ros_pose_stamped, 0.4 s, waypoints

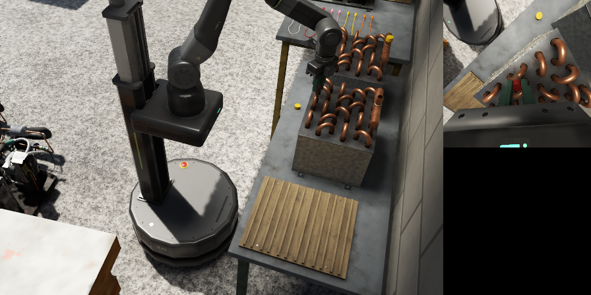R 534 129 279, 1 0 -100, 57 82 0, 17. Base. Camera 601 -1128 1254, -23 64 -73, 94 33 0
pose: {position: {x: 0.5338, y: 0.1293, z: 0.2792}, orientation: {x: 0.300, y: 0.954, z: 0.001, w: 0.005}}
gripper: {position: 0.0165}
base: {forward: 0.0000, left: 0.0000, turn_left: 0.000}

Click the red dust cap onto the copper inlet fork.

pose: {position: {x: 0.5338, y: 0.1293, z: 0.2832}, orientation: {x: 0.297, y: 0.955, z: 0.000, w: -0.001}}
gripper: {position: 0.0011}
base: {forward: -0.0002, left: -0.0001, turn_left: 0.000}
